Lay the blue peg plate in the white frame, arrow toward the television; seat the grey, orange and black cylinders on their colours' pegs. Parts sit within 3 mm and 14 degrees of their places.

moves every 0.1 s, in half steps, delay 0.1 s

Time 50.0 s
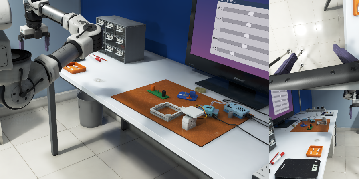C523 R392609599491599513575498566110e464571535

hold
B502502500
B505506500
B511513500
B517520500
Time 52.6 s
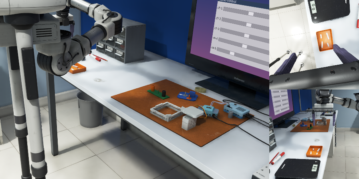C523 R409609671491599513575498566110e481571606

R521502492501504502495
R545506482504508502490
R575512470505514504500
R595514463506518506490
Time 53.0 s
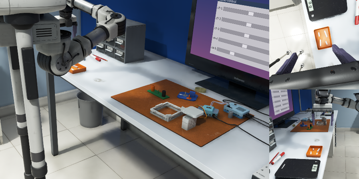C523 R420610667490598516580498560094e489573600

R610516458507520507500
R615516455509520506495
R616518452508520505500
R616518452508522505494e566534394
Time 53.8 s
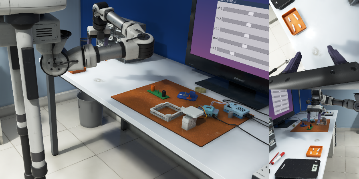C523 R469617647490594532594499534073e517586557

R617516454509522504500
R617518454509522504494
R617518454508522502500
R619518453510522501495
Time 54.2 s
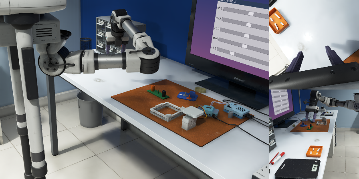C523 R490621639493592539598499520067e520594534

R618518451510522501500
R619518453510522501495e487544419
R619518453510520501500
R619518453510520501495
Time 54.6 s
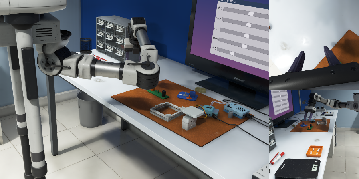C523 R518625627499588547600500503052e518603517

R619516453510522501500
R619516453511522498494
R619518450511522498500
R619518450511522498495
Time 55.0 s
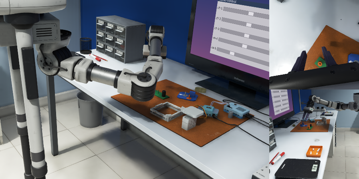C523 R543628617507584553599500487041e514609506

R621518452511522498500
R619518453510522496495
R621518452510524496500
R618518451510524496500
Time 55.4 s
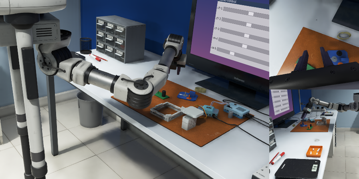C523 R565632609515581557596500474036e511613502

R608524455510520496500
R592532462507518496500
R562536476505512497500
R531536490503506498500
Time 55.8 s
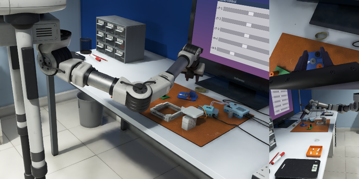C523 R585639600524577559592501462036e511616502

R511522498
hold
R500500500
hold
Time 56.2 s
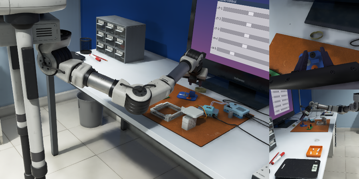C523 R585641600525577559592500461036e510618502

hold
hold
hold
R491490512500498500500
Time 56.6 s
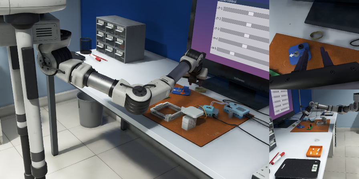C523 R585641600525577559592500461036e510618502

R481480526500494500500e506500513
R466484544500490500500e509498518
R459498551498488501500e508500521
R466510544498490501500
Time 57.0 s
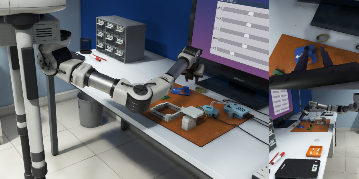C523 R579638608521577560594500467036e512617505

R479516527500494500500
R491514512
R496506505
hold
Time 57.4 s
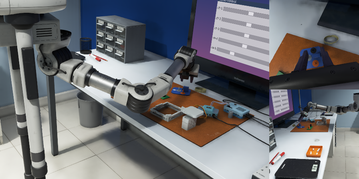C523 R577641612520577561595500469036e512619507

hold
R501520497
R501538494
R502542496
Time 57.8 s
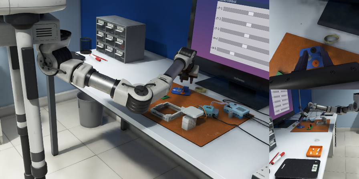C523 R577646611519577561595500469036e511621506

R502532499
R500518500
R499508498
hold
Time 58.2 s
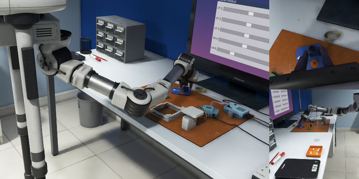C523 R577649611519577561595500469036e510623506

R500500500500500500464
hold
hold
hold
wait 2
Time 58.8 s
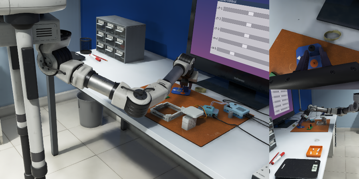C523 R577649611519577561595500469027e510623506

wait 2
R500490500
R499476498500502500500
R497452495500506500500
R493434485500514500500
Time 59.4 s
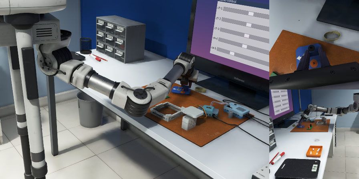C523 R576646611520577561595500468027e511620506

R481434462500534500500
R471446441500554500500
R465468428500566500500e473494441
R464488426500568500500e473498449
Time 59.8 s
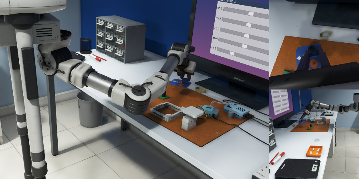C523 R572633602537577552582500443027e507616495

R464500426501568502500e476504461
R463502424499570503500
R463502424499570503500
R463502424498570501500
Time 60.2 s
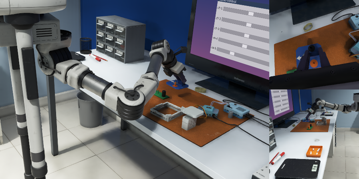C523 R564633586557577529545500410027e503616488

R462502423498570501500
R462502423498570501500e505460492
R460502424498570501500e509418488
R459500422498570501500e508400486
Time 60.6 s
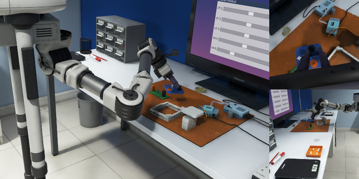C523 R556633570564577498496500400027e503608485

R458502420499570503500
R459504422499570503500
R460512428499566503500
R465520435498560501500e493354497
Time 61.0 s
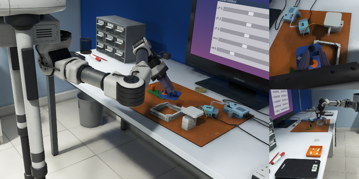C523 R547634553554577465445501417027e504601484

R475530452498544501500e493348504
R483532468499530503500e495410508
R491528489e499482503
Re500496500
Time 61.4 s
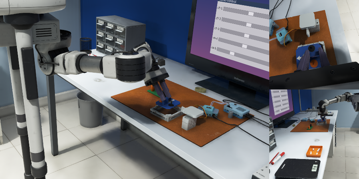C523 R543640546544577453428500431027e503580485

hold
R500498500
R500502500
R502504499e500496504
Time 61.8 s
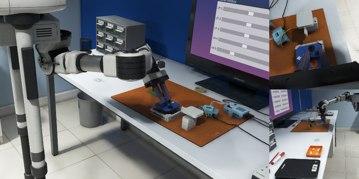C523 R543640546544577454428500431027e503580485

R502508499500502500500e500490500
R502510499e500488504
R500512500e500488504
R500512500e500490504
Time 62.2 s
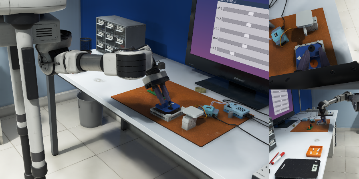C523 R543641545544577453427500432027e503578486

R500512500e500488504
R500512500e501488506
R500512500e501490506
R500512500e501492506
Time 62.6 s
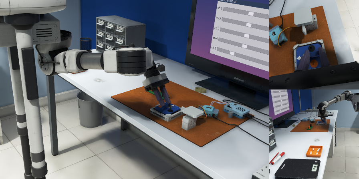C523 R543644545544577453427500432027e503576487

R500512500e501492506
R500510500e500490504
R500512500e501492506
R500512500
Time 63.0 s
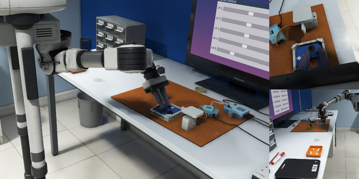C523 R543646545544577453427500432027e503574488

R500512500
R500512500
R500508500
hold
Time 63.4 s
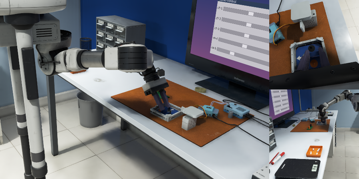C523 R543649545544577453427500432027e504575489

hold
R500502500500500500514
hold
hold
hold
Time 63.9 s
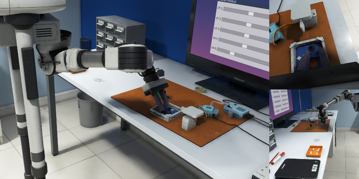C523 R543649545544577453427500432040e504575489

hold
hold
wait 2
R500486500
R502470499500498500500
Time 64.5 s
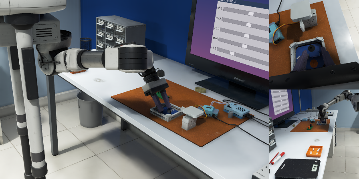C523 R543648545544577453427500432041e504575488

R514452501500492500500
R536446501500484500491
R575456501500464500500
R610474500500446500500
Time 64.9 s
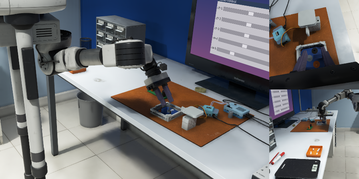C523 R549639546548577457433500425041e500569485

R632490501499436498500
R636498503501434497500
R635500502501434497500
R633498503501434497500
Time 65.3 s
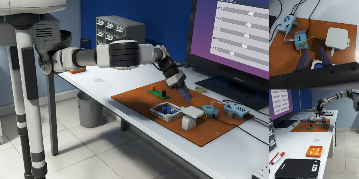C523 R575637546561577481472499404032e497572480

R632500501502434496500e502528492
R630502502502434496500e515536505
R620508501502440496500
R606516501501448497500
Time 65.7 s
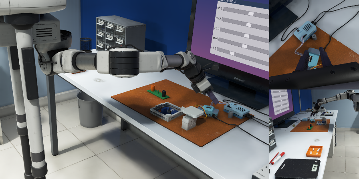C523 R605638546563576514522500403032e500580481

R571528501501464497500
R539534502501480497500
R514526503
R504510502
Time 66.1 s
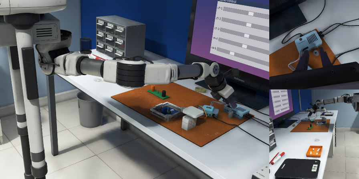C523 R615643546560576525539500408032e504588485

hold
R499502498500500500500
R500502500
hold
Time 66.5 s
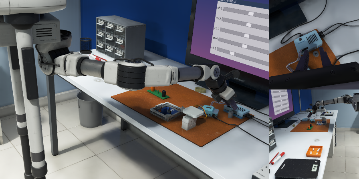C523 R615643546560575526539500408032e504588484

R500502500
R500518500
R499534498
R500540500
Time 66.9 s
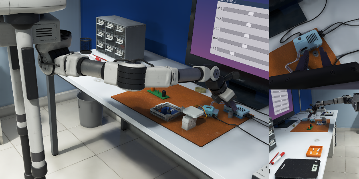C523 R615647546560576526539500408032e504590485

R500532500
R500518500
hold
hold
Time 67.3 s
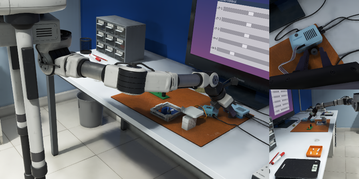C523 R615651546560575526539500408032e504592485

R500500500500500500468
hold
hold
hold
hold
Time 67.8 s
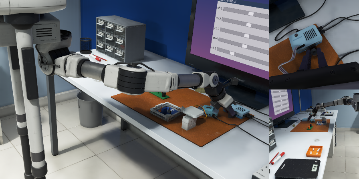C523 R615651546560575526539500408018e504592485

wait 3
R500490500
R500480500
R500468500
R497462499
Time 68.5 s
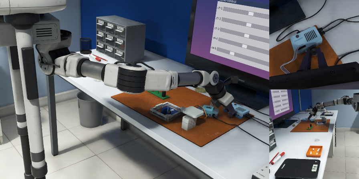C523 R615647546560575526539500408018e504590484

R488450500500510500500
R475444501500524500500
R454456505500544500500e488462491
R438472506500558500500e493474497
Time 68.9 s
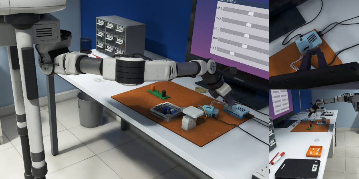C523 R608637547565575512518500402018e502582483

R430488505500566500500
R429494506500570500500
R426502506501570502500
R426502506499570503500
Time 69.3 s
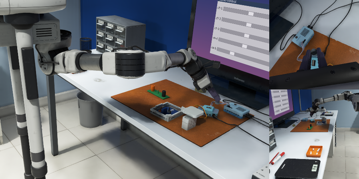C523 R593636548563575481469501405018e503577486

R424502507498570501500
R423502508498570501500e529484559
R424502507499570503500e527478563
R424500507499570503500e526492557
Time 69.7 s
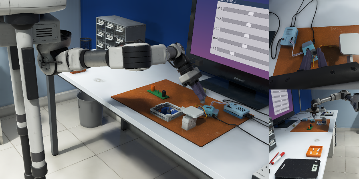C523 R580636549549575456432501427018e508574497

R423500508499570503500e523492556
R421504509499570503500e516472561
R421502509498572501500e511462559
R421504509501570502500e507470550
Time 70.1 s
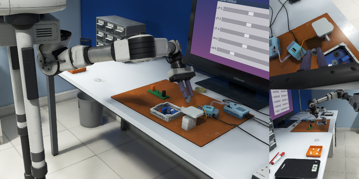C523 R561636551518575436403501474018e512569509

R426510510501566502500e505476542
R434518510501560502500e504490530
R450528507501544502500e505496523
R470532504501526502500e503498517
